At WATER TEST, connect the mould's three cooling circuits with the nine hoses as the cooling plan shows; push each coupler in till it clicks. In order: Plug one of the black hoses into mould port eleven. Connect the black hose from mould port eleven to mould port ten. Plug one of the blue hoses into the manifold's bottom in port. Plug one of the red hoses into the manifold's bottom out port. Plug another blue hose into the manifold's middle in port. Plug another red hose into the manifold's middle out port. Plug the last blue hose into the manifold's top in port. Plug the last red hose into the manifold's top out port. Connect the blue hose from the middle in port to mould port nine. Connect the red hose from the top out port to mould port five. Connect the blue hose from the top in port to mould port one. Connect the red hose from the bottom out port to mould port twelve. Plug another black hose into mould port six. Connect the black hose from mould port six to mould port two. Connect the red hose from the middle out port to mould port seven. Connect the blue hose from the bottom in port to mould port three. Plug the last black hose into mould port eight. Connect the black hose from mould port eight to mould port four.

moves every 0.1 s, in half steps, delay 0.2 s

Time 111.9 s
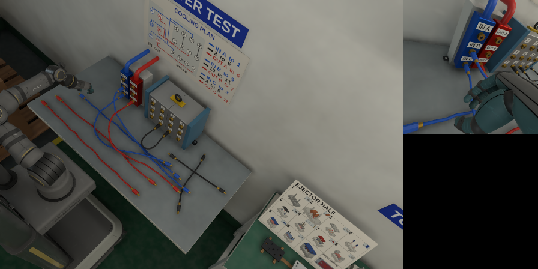C558 R410814486486596525598509520024t513521604i518558605m504557605e359756397

R397548507506430486500e484486460
R404562506507432487500e494486476
R421570504509442489500e503484492
R443570504507456493500
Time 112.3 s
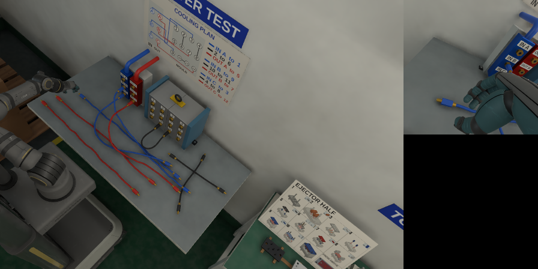C558 R391822488485596522580499560024t513521604i518558605m504557605e355753389

R467560503504470496500
R483548502504482499500
R494530500
hold
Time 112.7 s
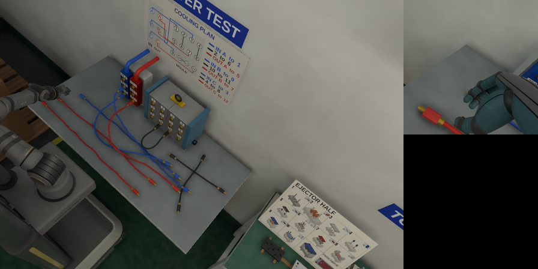C558 R383834488484596522565494576024t513521604i518558605m504557605e358750391

hold
hold
hold
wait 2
R504500502
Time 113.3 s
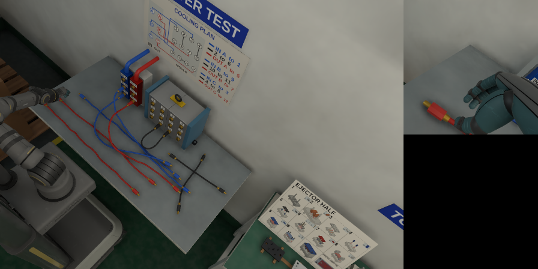C558 R383835488484596522564493577024t513521604i518558605m504557605e359749393

hold
hold
R503498500500498500500
hold
hold
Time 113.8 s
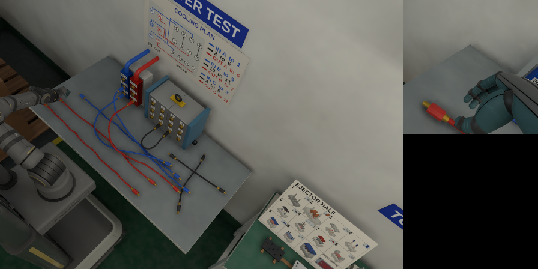C558 R383835488484596522564493577024t513521604i518558605m504557605e360749393

R488512511
R477526522
R475538523
R483542517
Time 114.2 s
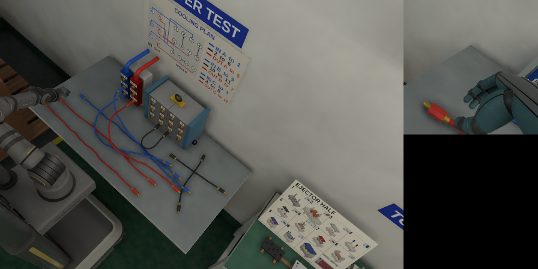C558 R381837490483596522563493577024t513521604i518558605m504557605e358752394

R493538507
R497532503
R501526501
R501520501
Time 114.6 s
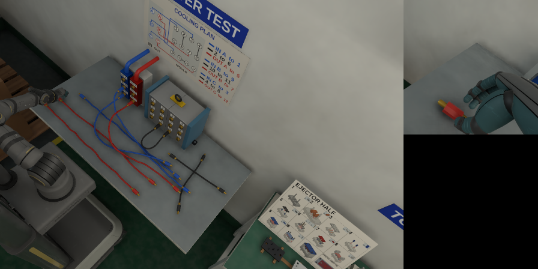C558 R379844492484596522563493577024t513521604i518558605m504557605e357759396

R503512500
hold
hold
hold
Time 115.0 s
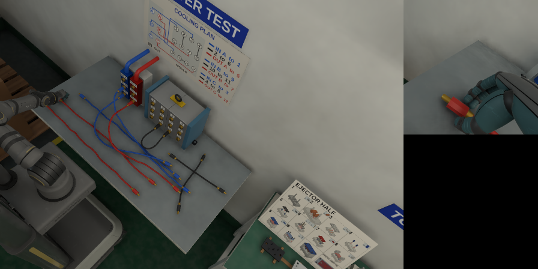C558 R379847492483596522563493577024t513521604i518558605m504557605e358760397

Rt500505500i500494500m500495500
hold
Ri500494500m500495500
Rt500504500i500494500m500494500
Rt500499500i500499500m500494500
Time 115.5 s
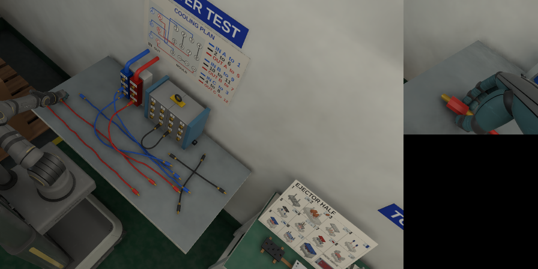C558 R379847492484596522563493577016t513524605i518553606m504553606e358760397

Rm500494500
Rm500494499
Rm500494499
Rm500493499
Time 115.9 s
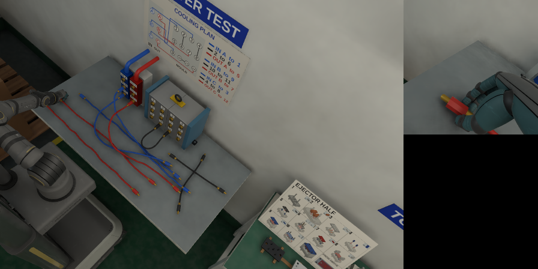C558 R379847492484596522563493577015t513523605i518552606m504549606e358760397

Rt501509498i499494498m500497499
Rt501518495i499489496m500496497
Rt502524491i499485494m500493495
Rt502522492
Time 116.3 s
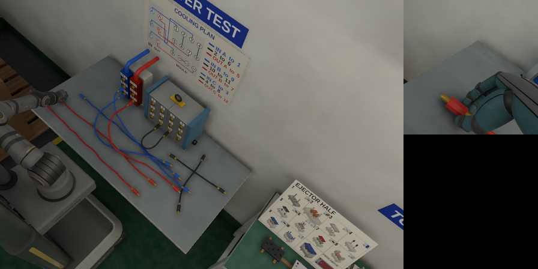C558 R379847492484596522563493577012t513524604i517550605m504547606e358760397

hold
R503492500
R506478497t502521492m501492496
R516460496499504501500t502518494i500487496m501493497
R528442492497514503500t501515495i500489496
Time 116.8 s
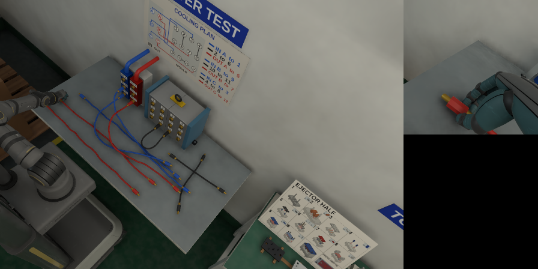C558 R379846492483596522563493577010t513526604i517550605m503547605e358759397

R551432484496528504500t501516495
R574424476496544507500
R597426471494556508500
R608432469494564511500t502519494i499488496m500493497e493514496
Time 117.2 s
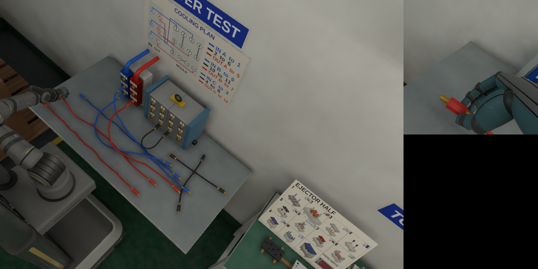C558 R384836490484596522571496570010t513525604i518549605m504547605e356757392

R611440469493568513500t502521492i498487495m500492496e500518511
R610446470494570514500t502523491i498486494
R610452473497570514500m500491496
R608456477500570514500i500485494
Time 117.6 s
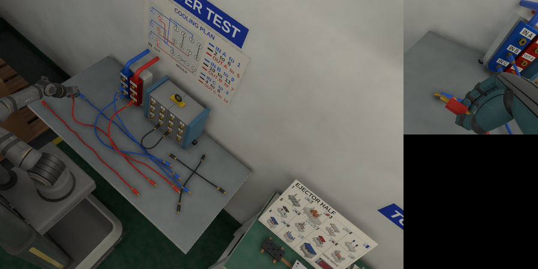C558 R403825485486596525593504537010t513525604i518549605m503546605e355759393

R611460480500570514500m501492496
R614466483501570513500
R618474484502570514500
R623484485504570513500e562512568
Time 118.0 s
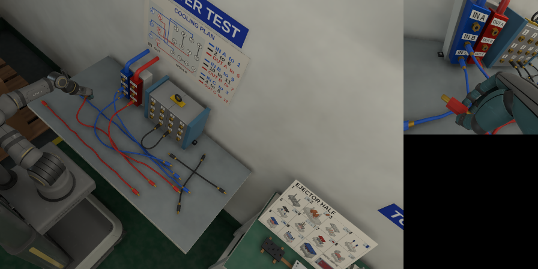C558 R422817481489595530599513495010t513525604i518549605m503546606e361759401

R626498488505568511500e572516570
R628514492507562510500e579524568
R615526499507552507500e581524561
R598530504506538506500e577522551
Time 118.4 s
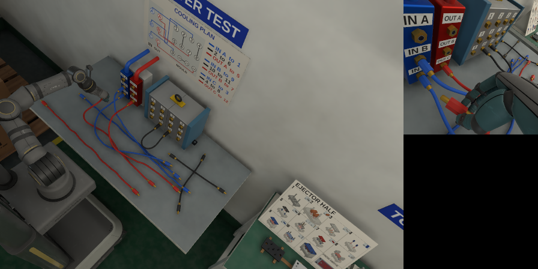C558 R444815479496593535587521454010t513525604i518549605m503546606e373761414

R575526512504522504500e563520537
R556518518503510503500
R536510518
hold
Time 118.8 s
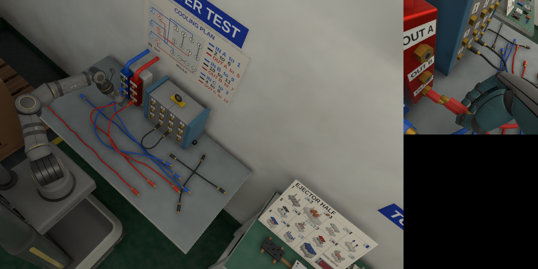C558 R461820480501592538573526437010t513525604i518549605m503546606e386765421

R507500502
Rt502520493i499487495m500492496
R501498499t501517495i499489496m500493497
hold
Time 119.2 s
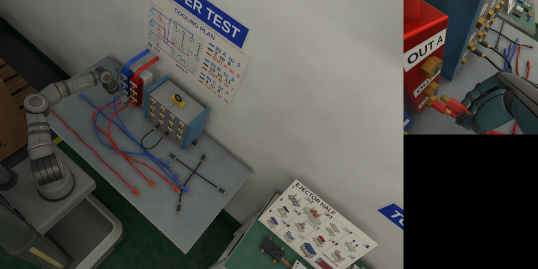C558 R464821482501592539573526437010t513525604i519549605m503546606e388766423

hold
Rt502518494
R501498499
hold
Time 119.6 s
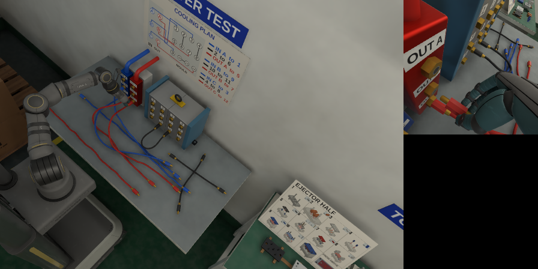C558 R464820482501592539573526437010t513524605i518549605m503546606e388766423

hold
hold
hold
hold
hold
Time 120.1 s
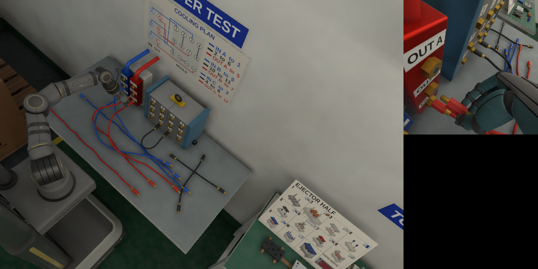C558 R464820482501592539573526437010t513524605i518549605m503546606e388766422

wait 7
R508498503500498500500
R513498507500496500500
R515500510
R512500510
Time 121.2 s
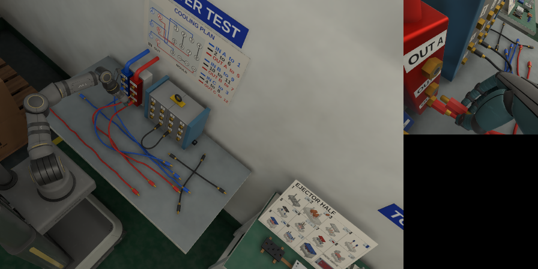C558 R465820483501592539574526438010t513524605i518549605m503546606e389766423

R510500507
R508498506
R508498506
R508498506
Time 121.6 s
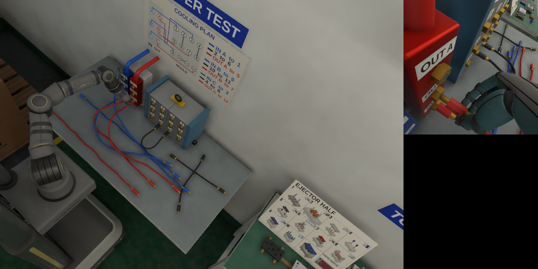C558 R466820485500592539574526438010t513524605i518549605m503546606e392766424

hold
R504500502t502519494i499488496
Rt502522493i498487495m501492496
Rt502524492i498486495
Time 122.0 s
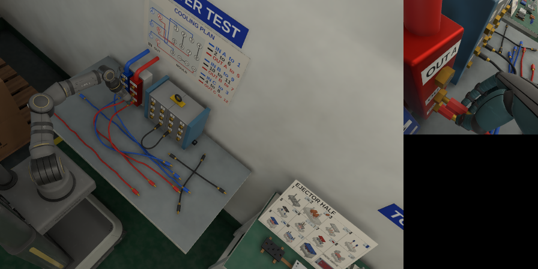C558 R467820485500592539574526438010t513524605i518549605m503546606e393766424

Rt503525491i498485494m501491496
hold
R506500503
R508500506t503522493i501486495
